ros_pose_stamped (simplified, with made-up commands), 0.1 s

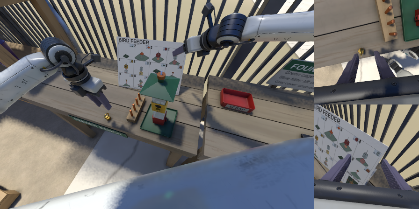R 636 -257 262, 78 11 -62, 14 -99 0, 88. L 484 165 134, 5 -6 -100, -57 -82 2, 45. Base. Head -12 54. Camera 142 -15 543, 58 -12 -81, -21 -98 0
right_pose: {position: {x: 0.6359, y: -0.2572, z: 0.2623}, orientation: {x: -0.897, y: -0.063, z: -0.436, w: 0.033}}
right_gripper: {position: 0.0883}
left_pose: {position: {x: 0.4839, y: 0.1647, z: 0.1342}, orientation: {x: 0.954, y: -0.298, z: 0.030, w: 0.020}}
left_gripper: {position: 0.0445}
base: {forward: 0.0000, left: 0.0000, turn_left: 0.000}
head: {pan: -0.213, tilt: 0.937}

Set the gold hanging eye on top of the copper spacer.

right_pose: {position: {x: 0.6361, y: -0.2574, z: 0.2621}, orientation: {x: -0.897, y: -0.063, z: -0.436, w: 0.033}}
left_pose: {position: {x: 0.4895, y: 0.1835, z: 0.1052}, orientation: {x: 0.958, y: -0.286, z: 0.007, w: 0.005}}
